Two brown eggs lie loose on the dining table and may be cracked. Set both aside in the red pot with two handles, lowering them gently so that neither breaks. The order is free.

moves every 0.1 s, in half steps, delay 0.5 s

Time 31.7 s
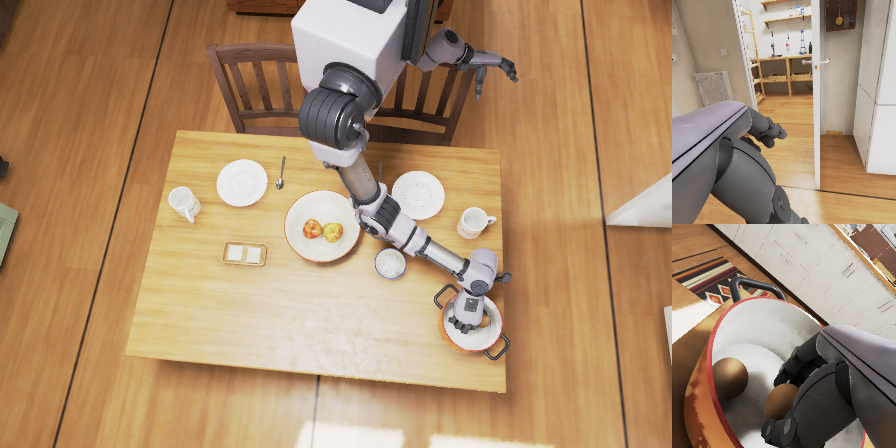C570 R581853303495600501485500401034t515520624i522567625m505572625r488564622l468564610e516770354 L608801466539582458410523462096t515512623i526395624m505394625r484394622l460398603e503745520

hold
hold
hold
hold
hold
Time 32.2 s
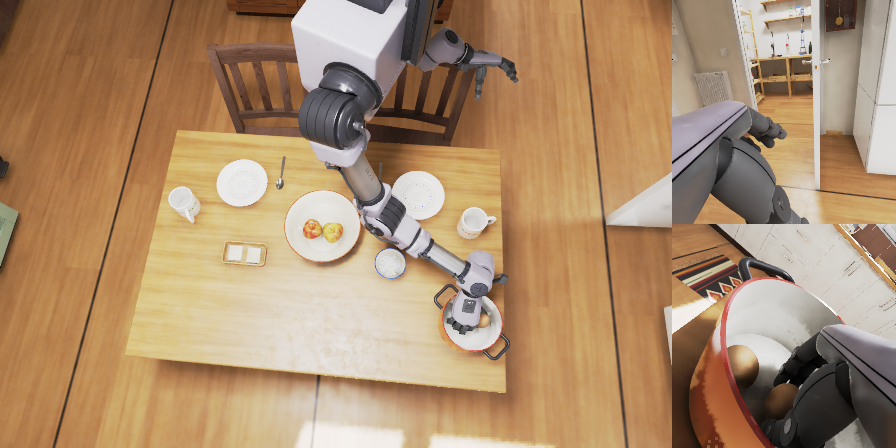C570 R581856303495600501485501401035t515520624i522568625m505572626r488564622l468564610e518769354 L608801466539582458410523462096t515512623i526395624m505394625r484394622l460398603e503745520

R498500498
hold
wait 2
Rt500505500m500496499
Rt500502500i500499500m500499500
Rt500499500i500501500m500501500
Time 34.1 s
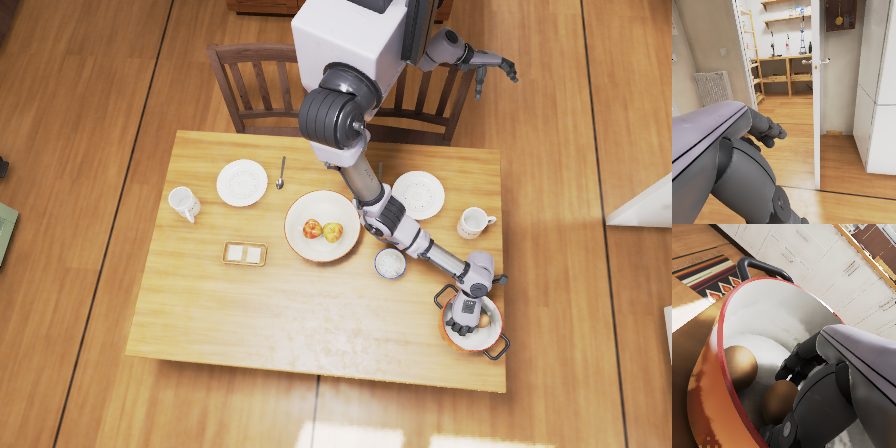C570 R581856303495600501485500401051t515513625i523579625m505580626r487575622l466576610e518769353 L608801466539582458410523462096t515512623i526395624m505394625r484394622l460398603e503745520

R502448500
R504432498
R508414494
R508404494
R494406500496500490500
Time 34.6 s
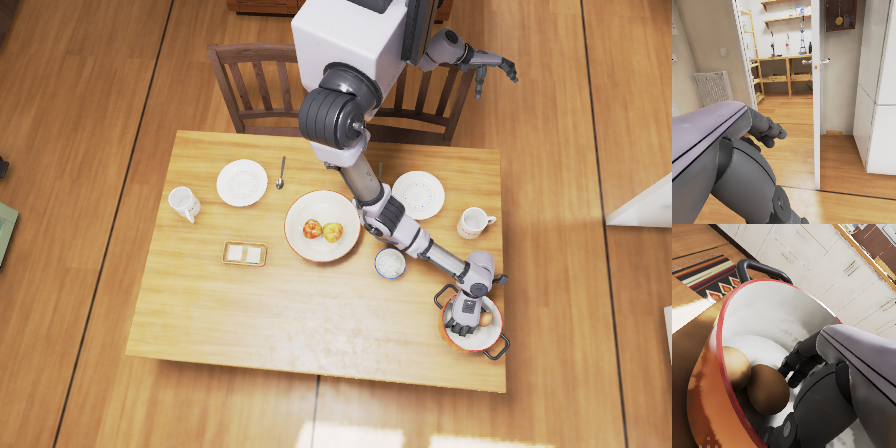C570 R581854303495600501485500401052t515513625i524580625m505580626r486580622l465581610e516770354 L608801466539582458410523462096t515512623i526395624m505394625r484394622l460398603e503745520

R474418508490500480500
R454446518486500474500
R446466522484500468500
R444476524482500466500
R440478524482500466500
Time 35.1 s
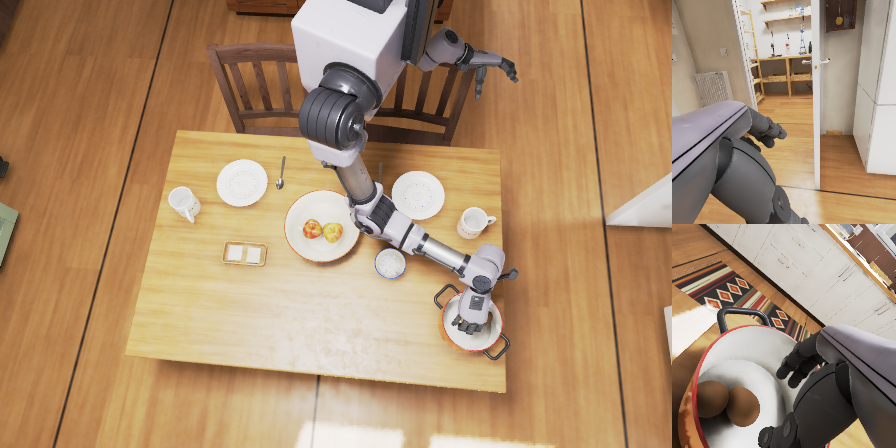C570 R583833302496600501485500401052t515513625i524580625m505580626r486580622l465581610e509773357 L609801466539582458410523462096t515512623i526395624m505394625r484394622l460398603e503745521

R442480524482500466500
R444482524482500466500
R448482522484500468500
R454484520486500472500
R466488514490500478500
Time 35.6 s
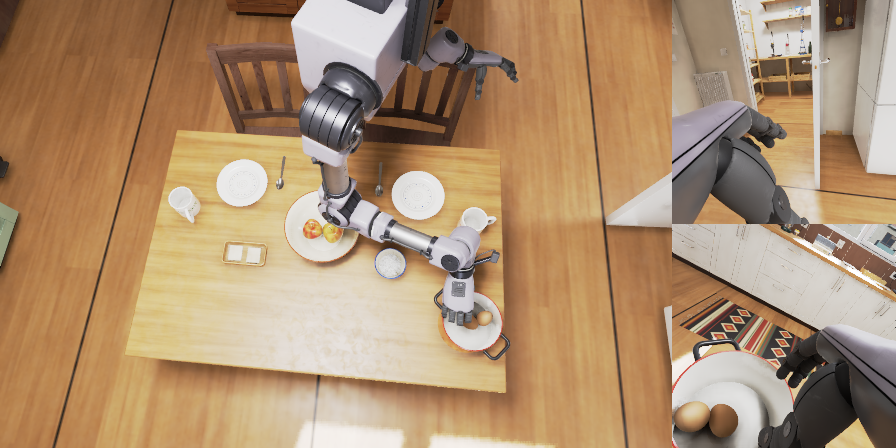C570 R571820306523597487484490402052t515513625i524580625m505580626r486580622l465581610e483776367 L608801466539582458410523462096t515512623i526395624m505394625r484394622l460398603e503745521

R478492510494500486500
R490496504496500492500
R496500502
hold
R500500500
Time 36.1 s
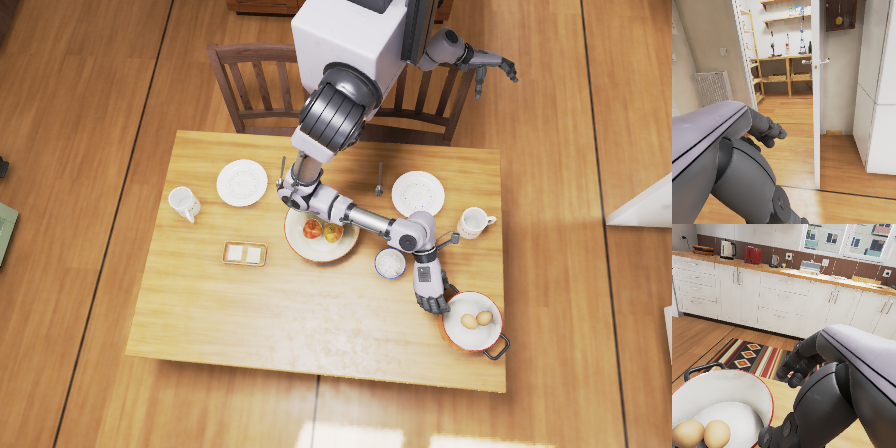C570 R559815312547584474480481404052t515513625i524580625m505580626r486580622l465581610e461771375 L608801466539582458410523462096t515512623i526395624m505394625r484394622l460398603e503745521

hold
hold
hold
hold
hold
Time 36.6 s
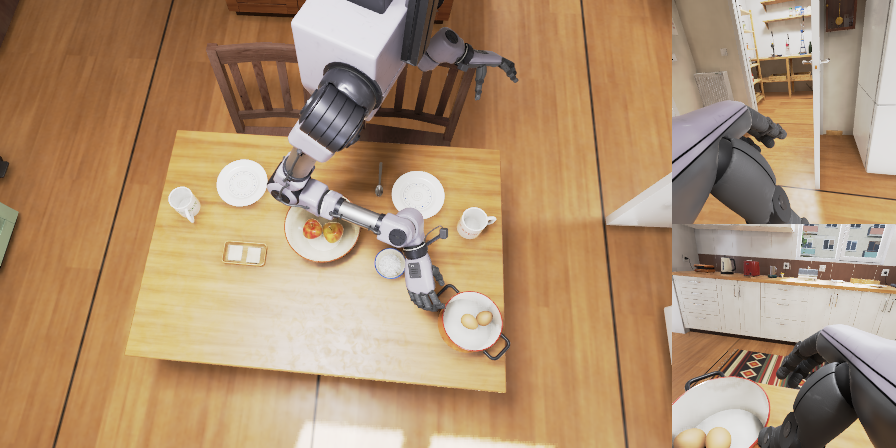C570 R557814313552581472479480404052t515513625i524580625m505580626r486580622l465581610e459770377 L608801466539582458410523462096t515512623i526395624m505394625r484394622l460398603e503745520

hold
hold
hold
hold
hold
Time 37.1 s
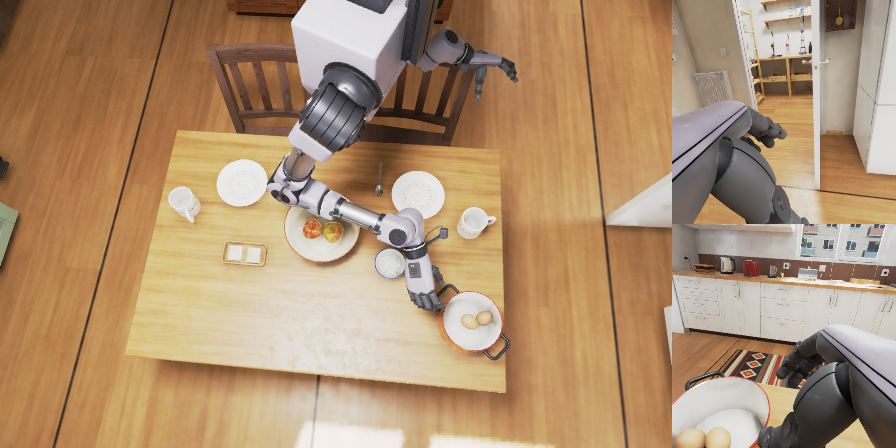C570 R557814313552581472479480404052t515513625i524580625m505580626r486580622l465581610e459770377 L608801466539582458410523462096t515512623i526395624m505394625r484394622l460398603e503745520

hold
hold
hold
hold
hold
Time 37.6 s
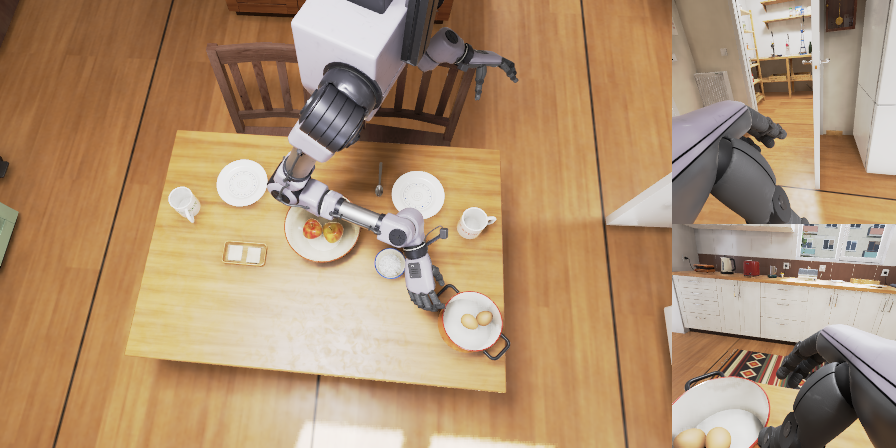C570 R557814313552581472479480404052t515513625i524580625m505580626r486580622l465581610e459770377 L608801466539582458410523462096t515512623i526395624m505394625r484394622l460398603e503745520

done
